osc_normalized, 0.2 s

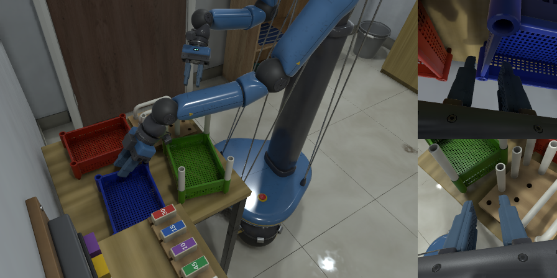R 395 -37 916, 44 63 -65, 82 -58 0, 31. L 708 158 827, 64 -1 -77, 1 100 0, 31. Base. Camera 790 786 1582, -35 -60 -72, -89 45 6

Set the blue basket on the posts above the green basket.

[0.000, 0.000, 0.000, 0.000, 0.000, 0.000, 0.35, 0.003, 0.000, -0.068, 0.000, 0.000, 0.000, 0.35, 0.000, 0.000, 0.000]
